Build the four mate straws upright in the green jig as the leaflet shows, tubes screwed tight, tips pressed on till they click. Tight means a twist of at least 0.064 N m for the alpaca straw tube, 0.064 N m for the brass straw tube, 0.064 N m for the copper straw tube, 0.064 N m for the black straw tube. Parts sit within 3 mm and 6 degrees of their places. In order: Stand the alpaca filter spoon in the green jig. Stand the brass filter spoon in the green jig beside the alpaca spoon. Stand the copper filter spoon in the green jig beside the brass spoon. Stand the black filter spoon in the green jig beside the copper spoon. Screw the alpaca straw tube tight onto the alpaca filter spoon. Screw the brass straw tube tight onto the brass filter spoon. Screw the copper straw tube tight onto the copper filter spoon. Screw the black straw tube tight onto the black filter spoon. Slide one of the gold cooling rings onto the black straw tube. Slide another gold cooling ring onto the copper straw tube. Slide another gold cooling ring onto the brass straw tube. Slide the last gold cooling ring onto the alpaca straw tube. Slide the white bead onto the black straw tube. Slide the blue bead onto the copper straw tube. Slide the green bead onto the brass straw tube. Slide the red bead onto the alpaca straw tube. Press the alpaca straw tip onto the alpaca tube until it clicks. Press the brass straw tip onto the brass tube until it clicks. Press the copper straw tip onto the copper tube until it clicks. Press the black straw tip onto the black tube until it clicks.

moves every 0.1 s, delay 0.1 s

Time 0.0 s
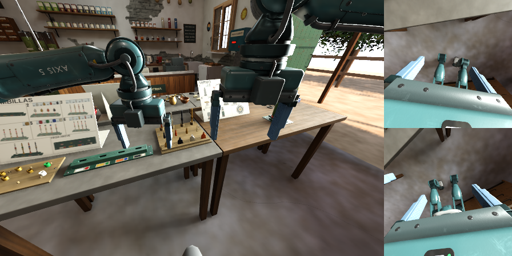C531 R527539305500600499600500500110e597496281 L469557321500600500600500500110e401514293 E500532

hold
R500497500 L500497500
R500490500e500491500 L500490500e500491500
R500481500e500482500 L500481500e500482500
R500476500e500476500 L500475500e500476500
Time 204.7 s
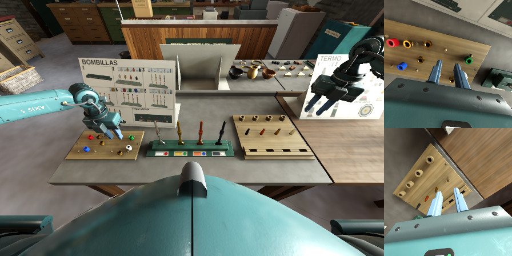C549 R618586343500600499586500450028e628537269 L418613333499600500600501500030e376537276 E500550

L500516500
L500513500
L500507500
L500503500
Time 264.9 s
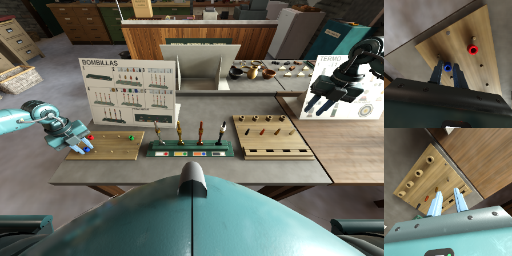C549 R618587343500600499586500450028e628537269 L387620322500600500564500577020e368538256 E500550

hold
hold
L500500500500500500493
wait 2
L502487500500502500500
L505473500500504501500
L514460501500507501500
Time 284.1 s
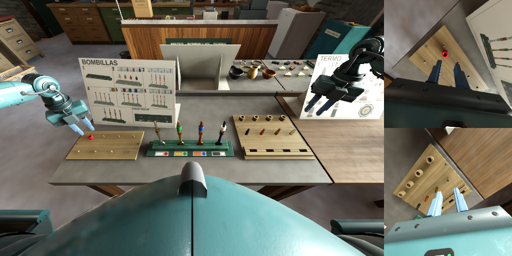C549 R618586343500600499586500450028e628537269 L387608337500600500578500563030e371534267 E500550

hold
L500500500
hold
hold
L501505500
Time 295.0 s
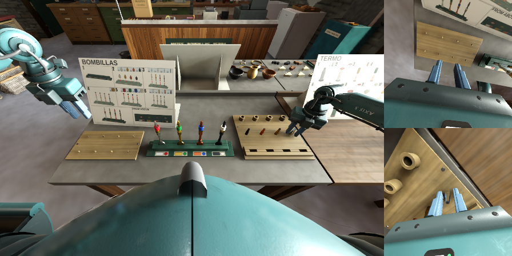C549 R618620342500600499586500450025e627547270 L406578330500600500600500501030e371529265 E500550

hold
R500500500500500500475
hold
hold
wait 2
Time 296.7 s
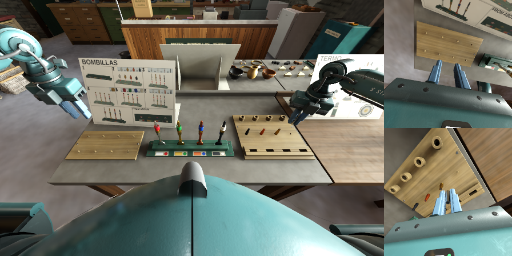C549 R604598341500600500590500457012e628540270 L406578330500600500600500501030e371529265 E500550

R448479494499495501500
R447482494500495501500
R445484493500495500500
R445485494500494500500e483494526
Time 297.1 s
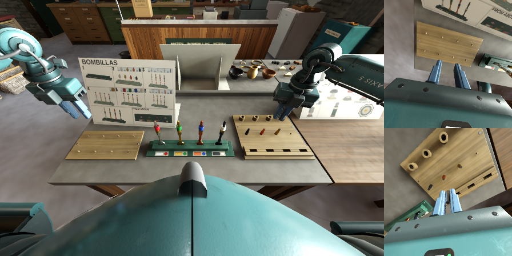C549 R582589338500600499593500464012e624538277 L406578330500600500600500501030e371529265 E500550

R445487494500494500500e480493527
R445488494500495501500
R444489493500495501500
R444490494500495500500
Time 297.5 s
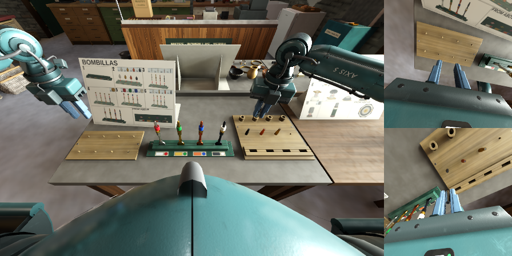C549 R562584336501600500596499470012e616536288 L406578330500600500600500501030e371529265 E500550

R444491494500495500500
R444491494499495500500
R444492493500494501500
R444493493500494501500e457491524
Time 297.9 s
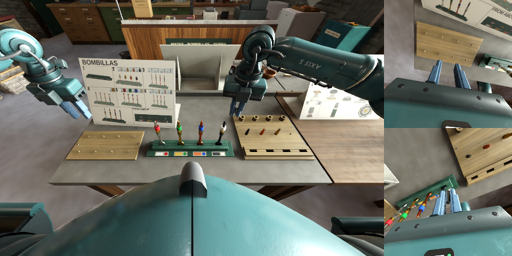C549 R536579333501600499598499478012e602535301 L406578330500600500600500501030e371529265 E500550

R443494493500495501500
R444494494500495500500
R444494494500495500500
R444495494500495500500
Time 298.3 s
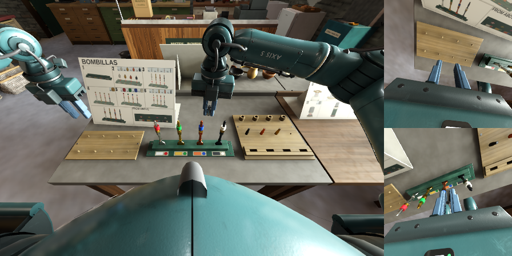C549 R512576331500600499599499486012e583531310 L406577330500600500600500501030e371529265 E500550

R444496493501495501500
R443497493501494501500
R444497494500494501500
R447497494500495500500
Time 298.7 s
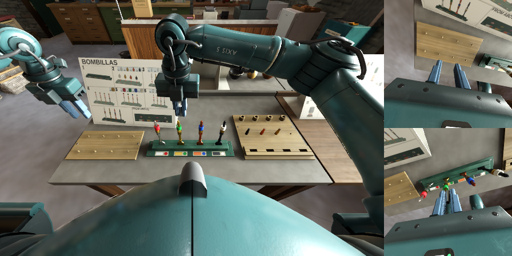C549 R489574328500600499600500493012e561529314 L406577330500600500600500501030e371529265 E500550

R457498495501496500500
R470499497
R485499499500499501500
hold
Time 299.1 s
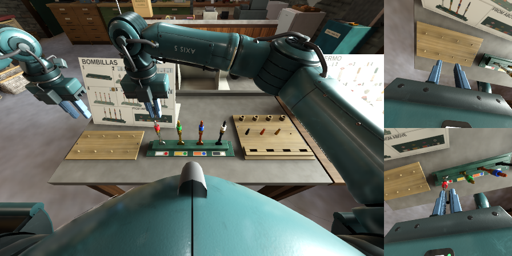C549 R471573326501600500600499499012e544528313 L406577330500600500600500501030e371529265 E500550

hold
hold
hold
R500502500
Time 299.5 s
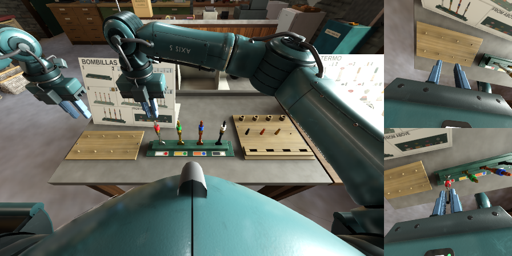C549 R469573326500600499600500500012e542528313 L406577330500600500600500501030e371529265 E500550

R500505500
R500507500
R500508500
R500508500
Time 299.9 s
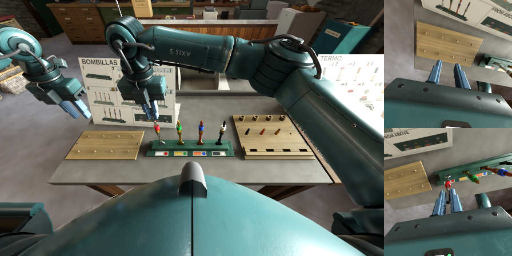C549 R469575326500600499600500500012e542529313 L406577330500600500600500501030e371529265 E500550

R500508500
R500507500
R500508500
R500508500
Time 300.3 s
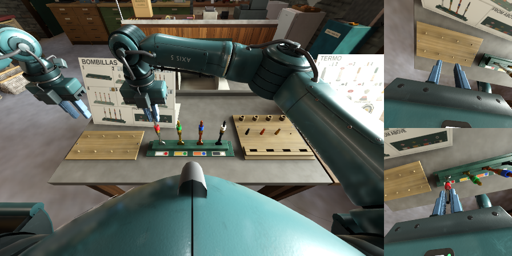C549 R469578326500600499600500500012e543530313 L406577330500600500600500501030e371529265 E500550

R500509500
R500511500
R500512501
R501511500
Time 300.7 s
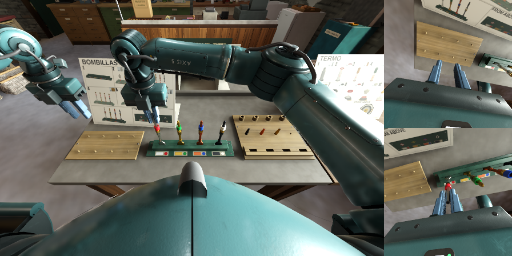C549 R469580326500600500600500499012e543531313 L406577330500600500600500501030e371529265 E500550

hold
R501508500
hold
R500507500
R500504500
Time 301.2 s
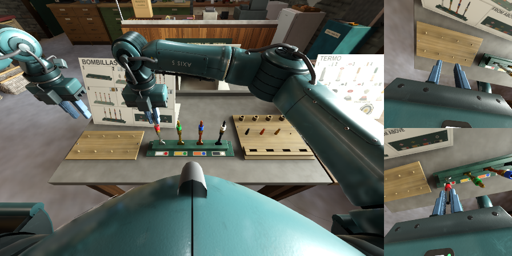C549 R469581326500600500600500500012e543532313 L406577330500600500600500501030e371529265 E500550

R500501500
hold
hold
hold
R500501499500500500514
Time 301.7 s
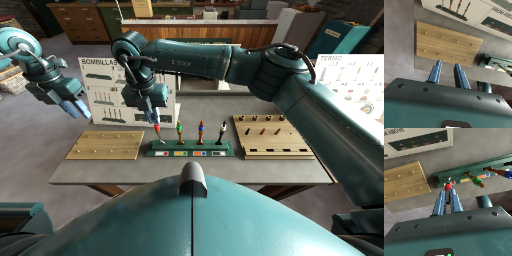C549 R469581326500600499600500499012e543532313 L406577330500600500600500501030e371529265 E500550

hold
R500500500
hold
hold
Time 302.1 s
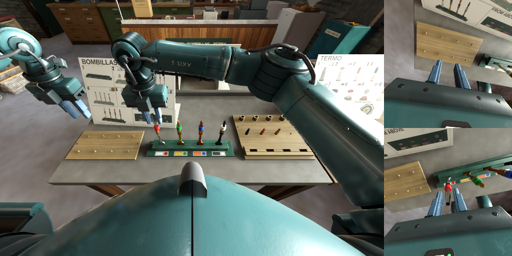C549 R469581326500600499600500499026e543532313 L406577330500600500600500501030e371529265 E500550

hold
R500486500
R500472500
R500464500
R502465499
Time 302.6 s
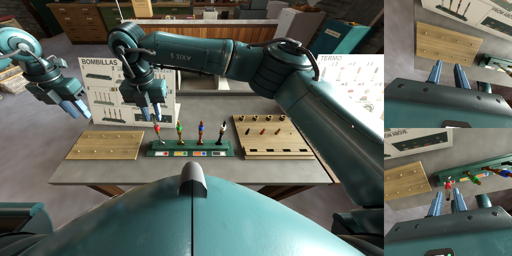C549 R469575326500600499600500499026e542529313 L406577330500600500600500501030e371529265 E500550

R512475501
R524489503500501500500
R538502506500502500500
R548509507500503500500
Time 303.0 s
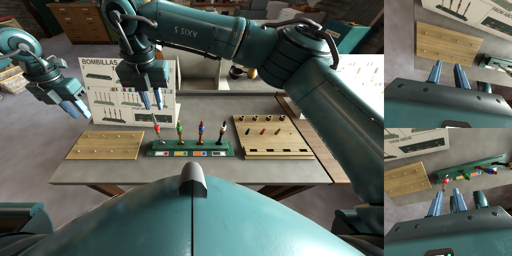C549 R474565327500600500600500499026e547524313 L406577330500600500600500501030e371529265 E500550

R553513507500503500500
R554515507499503500500
R554517507499503499500
R554517508500503499500
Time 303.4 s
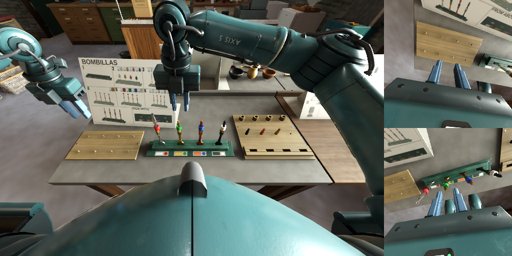C549 R495570329499600500600501495026e567528313 L406577330500600500600500501030e371529265 E500550

R554518507500503499500
R553518507500503500500
R553519507500503500500
R553518507500503500500
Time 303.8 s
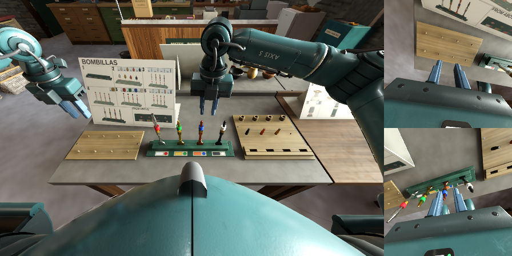C549 R514576332500600500600500491026e587533309 L406577330500600500600500501030e371529265 E500550

R553519507499503499500
R552519507499503499500
R553519508500503500500
R553519508500503500500
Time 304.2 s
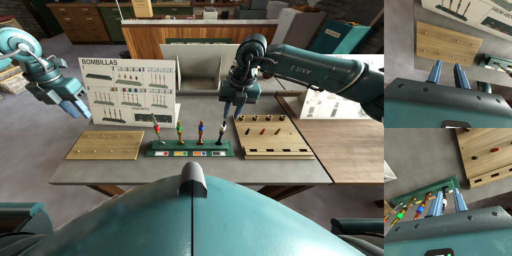C549 R539585335500600499599500486026e604537299 L406577330500600500600500501030e371529265 E500550

R553519507500503500500
R552520507500503499500
R553520507500504499500
R553520507
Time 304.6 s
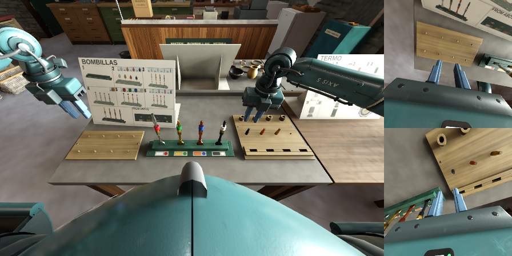C549 R561593338500600499598500482026e616541287 L406577330500600500600500501030e371529265 E500550

R552520507500503500500e516500478
R552520507500503500500
R551519507500504500500
R549519506500503500500
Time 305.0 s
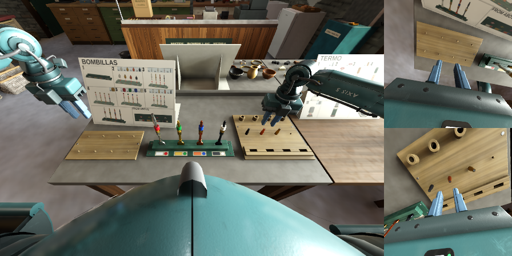C549 R580601340500600499598500478026e623542278 L406577330500600500600500501030e371529265 E500550

R540516505
R529511504501501499500
R514505502
R504501501500501500500
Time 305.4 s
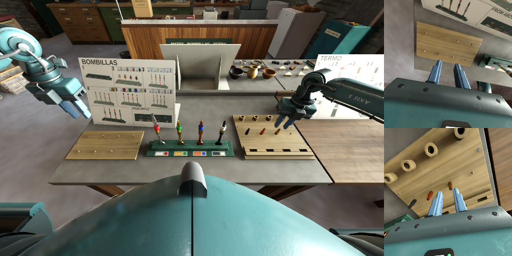C549 R599608342500600499597500475026e626543273 L406577330500600500600500501030e371529265 E500550

R500500501
hold
hold
hold
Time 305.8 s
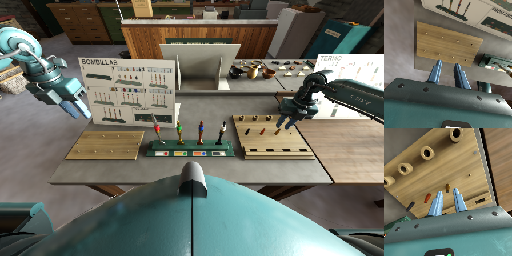C549 R601609343500600499597500474026e626543273 L406577330500600500600500501030e371529265 E500550

R499506500
R499513500
R500520500
R500522500
R500521500
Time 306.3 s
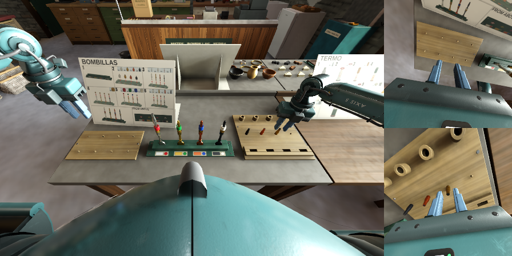C549 R600613343500600499597500474026e626545274 L406577330500600500600500501030e371529265 E500550

R500516500
R500509500
hold
hold
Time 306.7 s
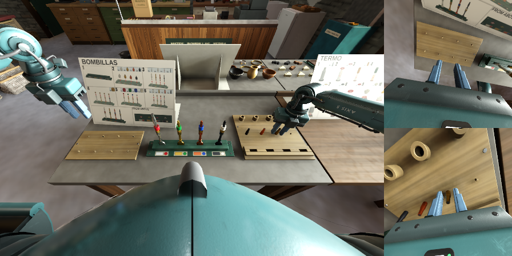C549 R600620342500600499597500474026e625547274 L406577330500600500600500501030e371529265 E500550

hold
R500500500500500500474
hold
hold
hold
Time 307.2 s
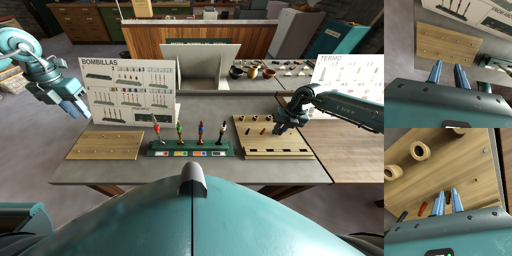C549 R600620342500600499597500474012e625547274 L406577330500600500600500501030e371529265 E500550

hold
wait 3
R499486500
R497471499500499500500
R489458498501498500500
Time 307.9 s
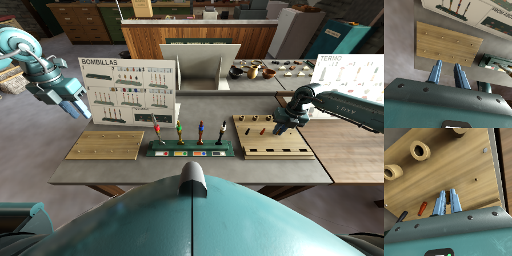C549 R600620342500600499597500474012e625547274 L406577330500600500600500501030e371529265 E500550

R479454496500497500500
R467455495500496500500
R459461493499496500500
R454467492499497500500e492489515
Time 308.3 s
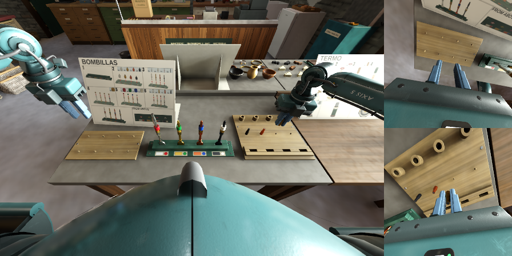C549 R592600341500600500598500478012e625542274 L406577330500600500600500501030e371529265 E500550

R451473492499497500500
R449477492500497500500
R447480492500497500500
R446482492500497500500
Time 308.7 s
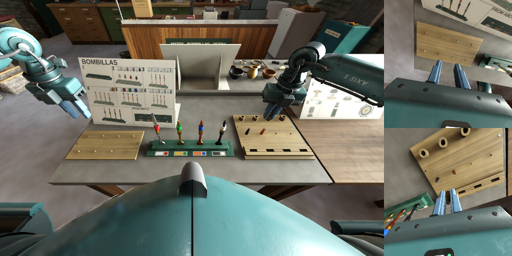C549 R572588338500600499598500482012e621538282 L406577330500600500600500501030e371529265 E500550

R445484492500496500500
R445486491500496500500
R445488491500497501500
R445489491500497501500e466492527
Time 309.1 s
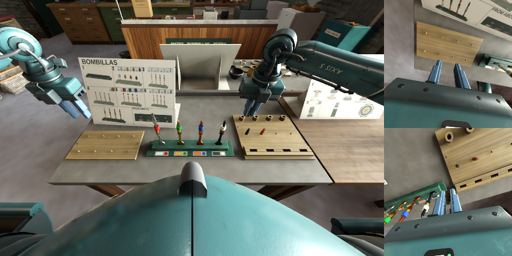C549 R549581335501600499599499487012e611536294 L406577330500600500600500501030e371528265 E500550

R444490492500496501500e461490527
R444491492500496500500
R443492491500497500500
R444493491500497500500
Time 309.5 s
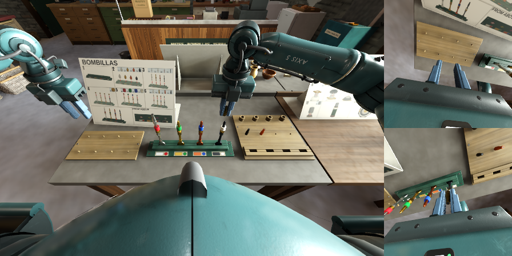C549 R526577332500600499600500492012e595533305 L406578330500600500600500501030e371529265 E500550

R444494491500497501500
R444495491500496501500
R448496492500497501500
R457497494500497500500
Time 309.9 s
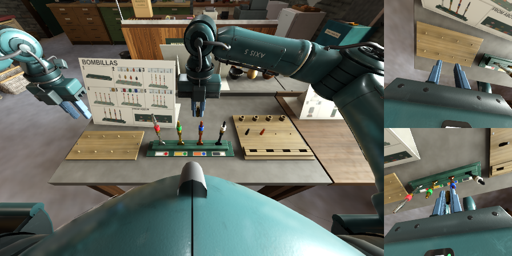C549 R503575328500600499600500497012e575531312 L406578330500600500600500501030e371529265 E500550

R469498495
R484499497
hold
hold
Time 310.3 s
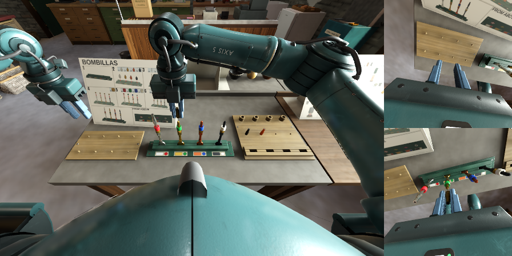C549 R489574326501600499600499500012e562530314 L406578330500600500600500501030e371529265 E500550

hold
hold
R500502501
R500504502
R500507501
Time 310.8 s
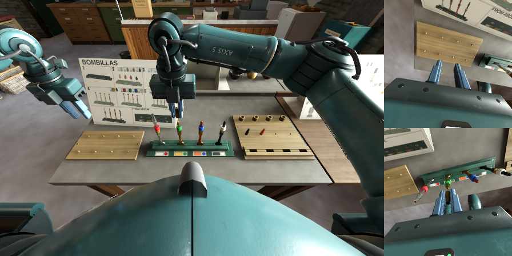C549 R489574326500600499600500500012e562530314 L406578330500600500600500501030e371529265 E500550

R500508500
R500508500
R500508500
R500508500
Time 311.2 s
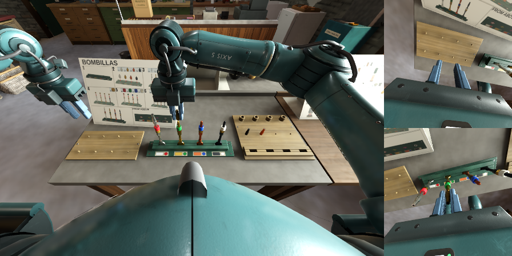C549 R489577326501600499600499500012e562531314 L406578330500600500600500501030e371529265 E500550

R500508500
R500508500
R501509500
R501511500500500500500
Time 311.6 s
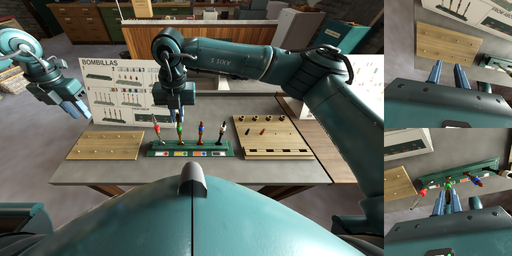C549 R489579326500600499600500500012e562533314 L406578330500600500600500501030e371529265 E500550

R500512500
R500511500
hold
hold
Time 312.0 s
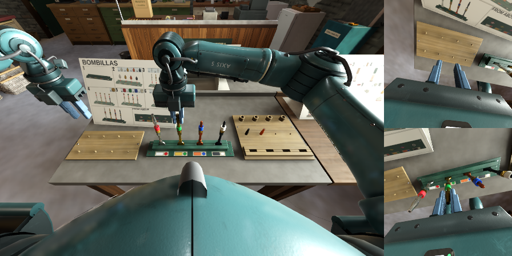C549 R489581326500600500600500499012e563534315 L406578330500600500600500501030e371529265 E500550

R501504500
R501501500
hold
R500501499
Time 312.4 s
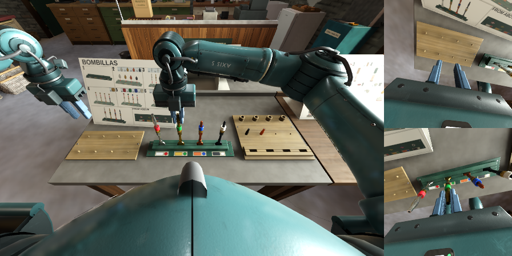C549 R489581326500600499600500499012e563533314 L406578330500600500600500501030e371529265 E500550

hold
hold
R500501500500500500514
hold
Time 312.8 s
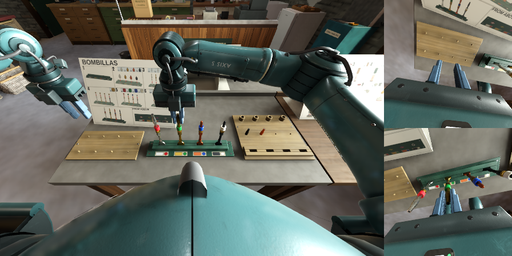C549 R489581326500600500600500499011e563534314 L406578330500600500600500501030e371529265 E500550

hold
hold
hold
hold
R499486500
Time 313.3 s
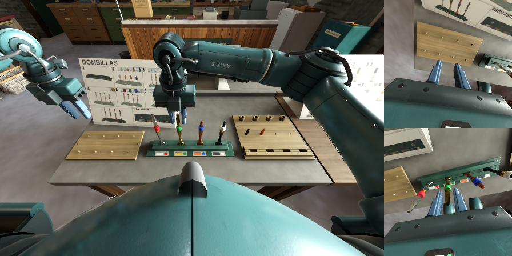C549 R489581326500600500600500499025e563534314 L406578330500600500600500501030e371529265 E500550

R500472500
R500463499
R502464500e500474497
R511476502e509475496
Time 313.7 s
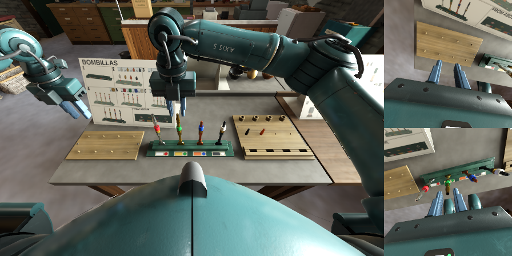C549 R489570326500600500600500499025e562529314 L406578330500600500600500501030e371529265 E500550

R523491504e521486496
R537506507
R547514509
R552520510
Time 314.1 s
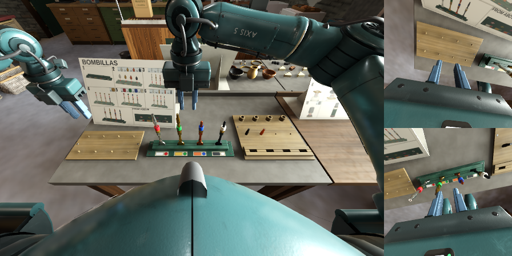C549 R500567328500600500600500499025e570523312 L406578330500600500600500501030e371529265 E500550

R552522509
R551524510
R550524509
R551525510
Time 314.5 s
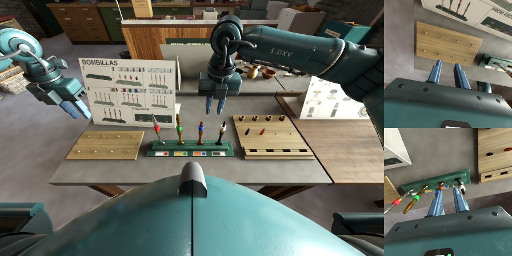C549 R522577332500600500600500499025e590529307 L406578330500600500600500501030e371529265 E500550

R551525509
R551526509
R550525509
R549525510
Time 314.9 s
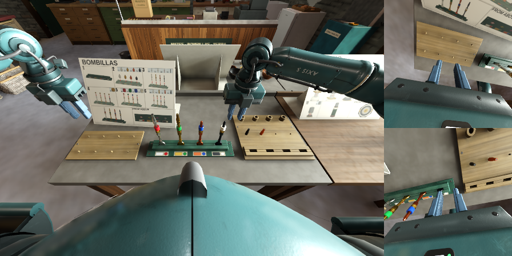C549 R543587335500600499600500500025e605535298 L406578330500600500600500501030e371529265 E500550

R550526510
R550527509
R549526509
R549526509
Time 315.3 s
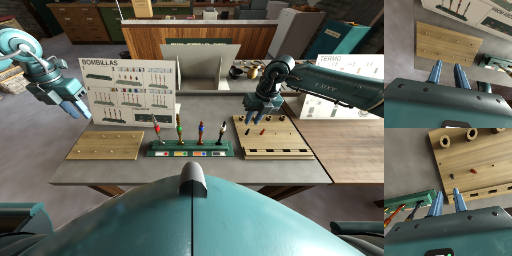C549 R561597339500600499600500500025e616540288 L406578330500600500600500501030e371529265 E500550

R546525509
R538521507
R526514505
R514507502
